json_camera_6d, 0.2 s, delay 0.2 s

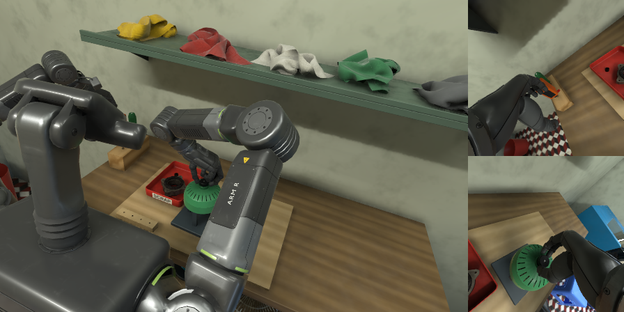R -90 75 822, -12 82 56, 99 6 12, 28, tips 15 25 124, 23 68 125, 5 67 125, -10 42 56, -22 42 51. L -448 -128 918, -11 82 56, -36 49 -79, 69, tips 15 -5 124, 21 -89 125, 5 -89 125, -12 -89 122, -27 -91 109. Base. Camera 711, 11 -82 -56
{"right": {"position": [-0.090, 0.075, 0.822], "rotation": [-0.067, -0.571, 0.818, 0.991, 0.059, 0.123], "gripper": 0.028, "thumb": [0.015, 0.025, 0.124], "index": [0.023, 0.068, 0.125], "middle": [0.005, 0.067, 0.125], "ring": [-0.010, 0.042, 0.056], "little": [-0.022, 0.042, 0.051]}, "left": {"position": [-0.448, -0.128, 0.918], "rotation": [0.925, 0.292, -0.243, -0.363, 0.487, -0.794], "gripper": 0.069, "thumb": [0.015, -0.005, 0.124], "index": [0.021, -0.089, 0.125], "middle": [0.005, -0.089, 0.125], "ring": [-0.012, -0.089, 0.122], "little": [-0.027, -0.091, 0.109]}, "base": [0.000, 0.000, 0.000]}

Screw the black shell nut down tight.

{"right": {"position": [-0.091, 0.076, 0.820], "rotation": [-0.834, -0.381, 0.399, 0.541, -0.420, 0.729], "gripper": 0.028, "thumb": [0.014, 0.025, 0.124], "index": [0.023, 0.068, 0.125], "middle": [0.006, 0.068, 0.125], "ring": [-0.010, 0.041, 0.060], "little": [-0.021, 0.040, 0.054]}, "left": {"position": [-0.448, -0.128, 0.918], "rotation": [0.925, 0.292, -0.243, -0.363, 0.488, -0.794], "gripper": 0.070, "thumb": [0.014, -0.004, 0.124], "index": [0.021, -0.089, 0.125], "middle": [0.005, -0.089, 0.125], "ring": [-0.012, -0.090, 0.122], "little": [-0.028, -0.091, 0.109]}, "base": [0.000, 0.000, 0.000]}
